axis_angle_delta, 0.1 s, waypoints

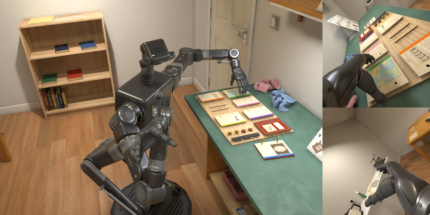R 380 -479 391, 78 -62 4, -62 -78 0, 96, tips 15 -12 123, 21 106 124, 4 106 125, -13 107 122, -28 104 102. L 320 632 46, 1 -1 -100, -69 72 -1, 96, tips 15 20 119, 21 -113 120, 4 -114 121, -13 -115 117, -28 -111 97. Base. Camera 758 -1066 955, -44 74 -51, 88 48 -6

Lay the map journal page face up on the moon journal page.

right position: 0.1 -0.1 -0.1
left position: 0.1 -0.1 -1.6; thumb: 0.0 0.0 0.0; index: 0.0 0.0 0.0; middle: 0.0 0.0 0.0; ring: 0.0 0.0 -0.1; little: 0.0 0.0 0.0
base: 0.0 0.0 0.0
